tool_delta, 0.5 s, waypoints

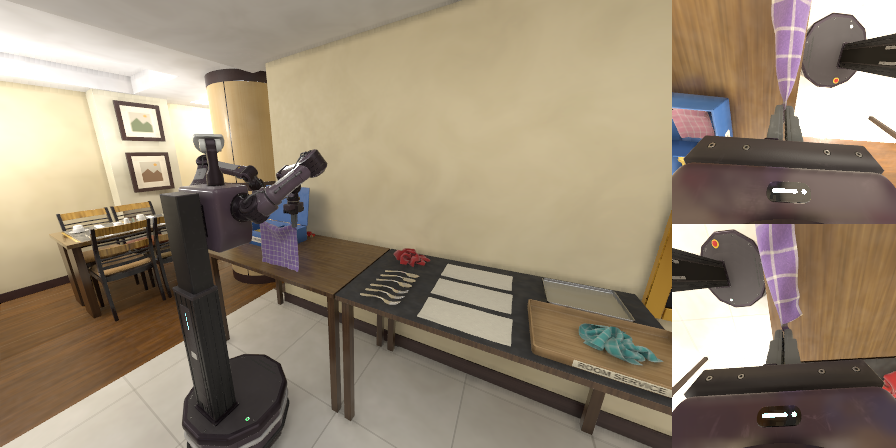R -233 361 1318, -3 100 1, 55 1 84, 1. L -454 361 1460, 3 100 -2, -55 0 -84, 3. Base. Camera 656, -1 26 96, 100 3 0

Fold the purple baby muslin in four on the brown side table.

R497497499500500500499 L503502499501500500503 B499499500
